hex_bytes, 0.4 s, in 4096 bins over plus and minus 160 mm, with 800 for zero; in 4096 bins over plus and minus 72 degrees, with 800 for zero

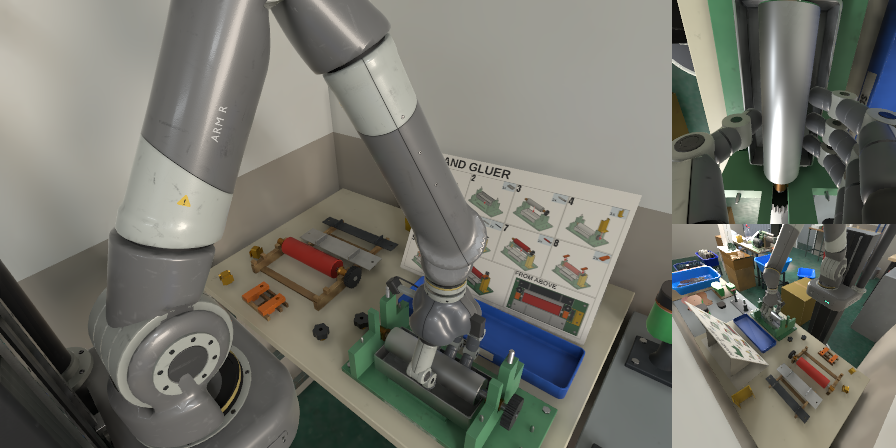R 121 597 435, 0 100 0, 69 0 72, 46, tips 0 -36 176, 30 34 178, 0 34 178, -30 34 178. Base. Camera 1518, -6 55 83, 99 10 0

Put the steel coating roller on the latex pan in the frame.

8047FE7CD800800800A6B8007E37FE800817800800818800800800800800800800
